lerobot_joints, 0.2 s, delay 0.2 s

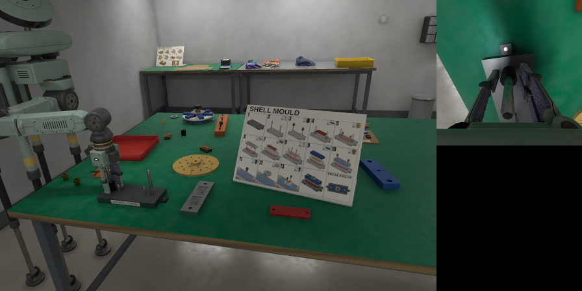R joints 88 91 -89 104 -89 91 -156, 631 -296 45, 0 -1 -100, 14 99 -1, 39. Torso joints 607. Base. Camera 1240 -1074 552, -24 89 -38, 97 24 -5
{"j1.pos": 87.9, "j2.pos": 91.2, "j3.pos": -88.7, "j4.pos": 103.6, "j5.pos": -88.8, "j6.pos": 91.1, "j7.pos": -156.0, "grip.pos": 33, "t1.pos": 607.0, "forward.pos": 0.0, "left.pos": 0.0, "turn_left.pos": 0.0}

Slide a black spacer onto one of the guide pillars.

{"j1.pos": 87.6, "j2.pos": 93.8, "j3.pos": -85.7, "j4.pos": 103.9, "j5.pos": -85.6, "j6.pos": 93.4, "j7.pos": -154.9, "grip.pos": 33, "t1.pos": 607.1, "forward.pos": 0.0, "left.pos": 0.0, "turn_left.pos": 0.0}
